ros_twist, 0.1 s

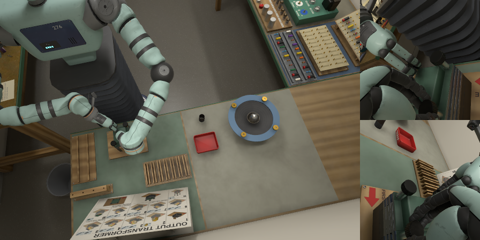R 350 89 134, 0 0 -100, 68 74 0, 16, tips 9 24 104, 20 52 105, 4 54 105. L 432 151 136, -1 -1 -100, 67 74 -1, 17, tips 16 -24 104, 20 -54 105, 5 -53 105. Base. Camera 780 391 1097, -38 1 -93, 20 98 -7

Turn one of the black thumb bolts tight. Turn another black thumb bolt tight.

right_twist: {linear: {x: 0.000, y: 0.000, z: 0.000}, angular: {x: 0.00, y: 0.00, z: 0.00}}
right_gripper: {position: 0.017}
right_thumb: {thumb_x: -0.002, thumb_y: -0.016, thumb_z: 0.001}
right_index: {index_x: 0.000, index_y: 0.000, index_z: 0.000}
right_middle: {middle_x: 0.011, middle_y: 0.012, middle_z: 0.001}
left_twist: {linear: {x: 0.000, y: 0.000, z: 0.000}, angular: {x: 0.00, y: 0.00, z: 0.00}}
left_gripper: {position: 0.018}
left_thumb: {thumb_x: 0.010, thumb_y: 0.012, thumb_z: 0.001}
left_index: {index_x: -0.007, index_y: -0.014, index_z: 0.001}
left_middle: {middle_x: 0.000, middle_y: 0.000, middle_z: 0.000}
cmd_vel: {linear: {x: 0.000, y: 0.000}, angular: {z: 0.00}}
